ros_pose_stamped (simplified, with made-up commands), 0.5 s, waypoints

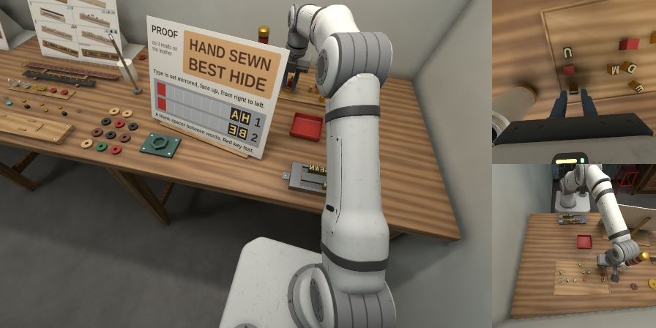R 709 214 42, 0 0 -100, -7 -100 0, 26. Base. Camera -8 170 541, 54 16 -83, 29 -96 0
pose: {position: {x: 0.7090, y: 0.2138, z: 0.0417}, orientation: {x: 0.999, y: -0.035, z: 0.000, w: 0.001}}
gripper: {position: 0.0262}
base: {forward: 0.0000, left: 0.0000, turn_left: 0.000}

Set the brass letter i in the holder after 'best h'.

pose: {position: {x: 0.7090, y: 0.2138, z: 0.0266}, orientation: {x: 0.999, y: -0.035, z: 0.000, w: 0.001}}
base: {forward: -0.0001, left: 0.0000, turn_left: 0.000}
